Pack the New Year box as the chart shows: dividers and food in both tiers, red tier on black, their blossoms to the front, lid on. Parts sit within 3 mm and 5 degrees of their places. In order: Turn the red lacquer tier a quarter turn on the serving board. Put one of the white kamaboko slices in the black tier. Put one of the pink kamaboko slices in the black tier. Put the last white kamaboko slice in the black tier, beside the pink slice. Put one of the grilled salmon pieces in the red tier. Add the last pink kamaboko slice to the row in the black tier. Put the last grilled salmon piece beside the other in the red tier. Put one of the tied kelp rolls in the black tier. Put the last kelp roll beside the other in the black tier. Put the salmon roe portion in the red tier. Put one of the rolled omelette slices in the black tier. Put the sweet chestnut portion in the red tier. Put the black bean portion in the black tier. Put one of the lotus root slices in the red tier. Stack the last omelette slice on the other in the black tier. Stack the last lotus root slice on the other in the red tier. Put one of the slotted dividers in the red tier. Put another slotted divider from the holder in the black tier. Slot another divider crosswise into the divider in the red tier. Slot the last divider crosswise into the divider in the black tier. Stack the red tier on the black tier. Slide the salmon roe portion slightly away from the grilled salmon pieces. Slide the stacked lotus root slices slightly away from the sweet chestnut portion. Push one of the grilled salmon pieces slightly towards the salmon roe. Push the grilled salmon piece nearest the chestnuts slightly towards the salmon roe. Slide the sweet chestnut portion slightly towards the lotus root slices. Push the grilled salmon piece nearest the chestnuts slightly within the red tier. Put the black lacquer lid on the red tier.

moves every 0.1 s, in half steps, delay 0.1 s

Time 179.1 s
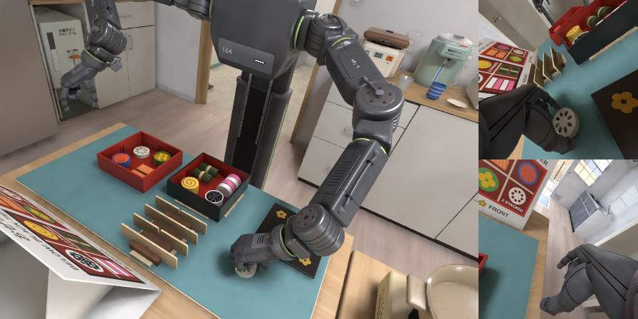C536 R406605428500600500419500441037t512505604i513573605m505536563r492534555l482533550e400529507 L529637338499600500597501476035t512494605i513427606m505464563r492466556l482467550e585557385

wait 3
Lt500496500i500503500
hold
Lt500496500i500503500
Lt500496500i500504500
Lt500496500i500504500
Li500504500
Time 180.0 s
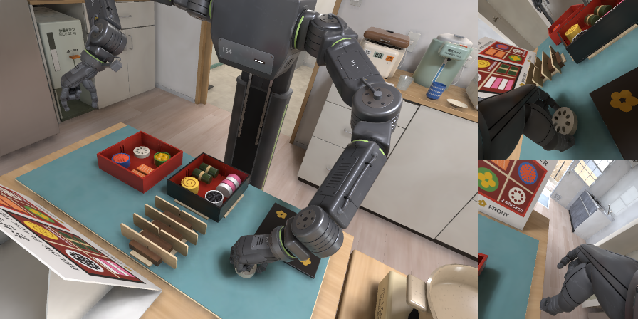C536 R406605428500600500419500441037t512505604i513573605m505536563r492534555l482533550e400529507 L529637338499600500597501476028t512489605i512432606m505464563r492466556l482467550e585557385

Lt500499500i500502500
Lt500498500i500503500m500500498r500500498l500500498
Lt500497499i500504499m500500497
L501494503r500500497
L498488504t500495500m500500498l500500498
L496478507t500495500m500500498
L481464524500506500500r500499499
L457444550500514500500i501504500
